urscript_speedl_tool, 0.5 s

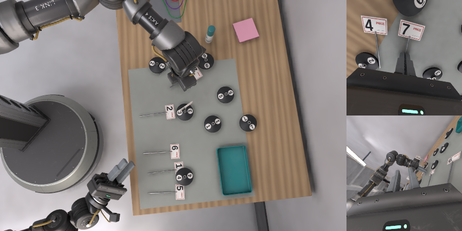R -138 900 -8, 65 -27 71, 56 80 -22, 22. L 27 1022 286, 0 100 0, 52 0 -86, 3. Camera 1037, 0 99 15, 100 0 0

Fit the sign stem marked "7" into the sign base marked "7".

speedl(in_tool([0.000, 0.000, 0.000, 0.00, 0.00, 0.00]), a=5) # right
rq_move(204) # right
speedl(in_tool([-0.102, -0.033, -0.087, -0.19, 0.13, 0.50]), a=5) # left
rq_move(255) # left
